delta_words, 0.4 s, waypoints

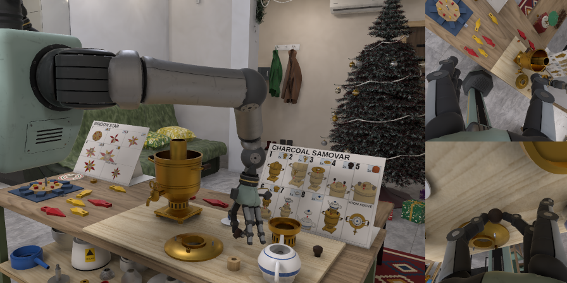R 91 481 1065, -16 98 -12, 55 -1 -84, 22, tips 0 -22 145, 23 84 143, 0 17 146, -23 79 145. L -561 6 1260, 29 90 32, 95 -30 -1, 126, tips 0 76 145, 23 -74 147, 0 -74 147, -23 -74 147. Base. Camera 536, 0 19 98, 100 -1 0

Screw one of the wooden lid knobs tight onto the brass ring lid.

R left 6 up 1 near 1 tipaway 10 tipright 15 close 15t500510497i500505496m500486495r500499501 L right 0 tipaway 0 B500500500
